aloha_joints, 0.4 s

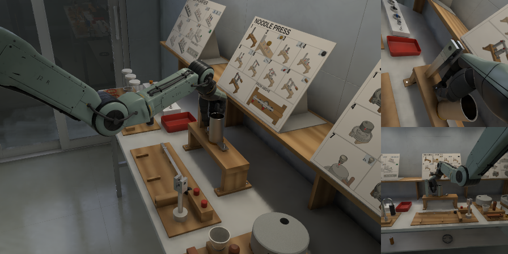R joints -20 38 65 12 -68 -20, 747 309 165, 0 0 -100, 78 63 0, 10, tips 20 35 149, 21 75 150, 8 54 76, -14 51 68. Torso joints 745. Camera 280 -692 746, 32 81 -49, 94 -35 2
[-0.355, 0.667, 1.127, 0.212, -1.179, -0.346, 0.09, 0.020, 0.035, 0.149, 0.021, 0.075, 0.150, 0.008, 0.054, 0.076, -0.014, 0.051, 0.068, 0.745]

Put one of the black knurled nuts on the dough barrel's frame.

[-0.358, 0.669, 1.112, 0.200, -1.171, -0.330, 0.00, 0.020, 0.048, 0.145, 0.023, 0.063, 0.147, 0.008, 0.053, 0.076, -0.014, 0.051, 0.068, 0.745]
